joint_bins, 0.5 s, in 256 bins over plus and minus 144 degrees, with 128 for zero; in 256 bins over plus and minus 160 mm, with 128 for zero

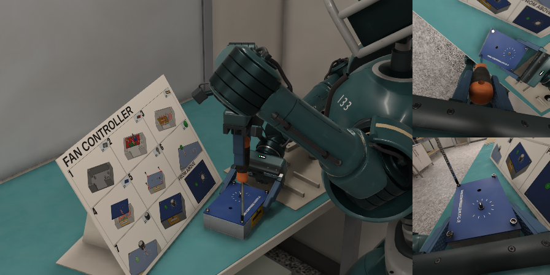R joints 34 59 -70 128 -101 19 -31, 333 -33 880, 22 89 -39, 97 -24 0, 100. L joints 138 26 -115 121 -51 71 77, 316 71 1061, -1 1 -100, -3 -100 -1, 33. Torso joints 373. Base. Camera 42 1240 1783, 25 -83 -49, -96 -28 -2

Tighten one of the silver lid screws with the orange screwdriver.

128 128 128 128 128 128 128 209 135 124 120 128 134 122 163 0 128 128 128 128
